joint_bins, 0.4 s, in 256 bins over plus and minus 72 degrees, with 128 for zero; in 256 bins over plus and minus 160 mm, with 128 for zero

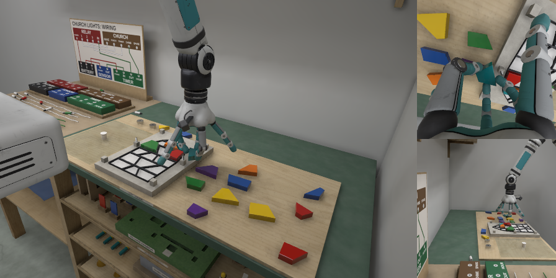R joints 5 38 114 -1 28 -62, 531 -44 85, 0 -1 -100, 53 85 -1, 36, tips 0 -25 146, 104 -34 137, 16 21 146, -15 21 147, -105 -34 136. Torso joints 812. Base. Camera 20 -423 438, 75 49 -44, 57 -82 5

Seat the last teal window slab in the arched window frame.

109 125 135 129 124 84 53 128 128 128 128 128 128 128 128 128 128 128 128 128 128 128 128 128 128 128
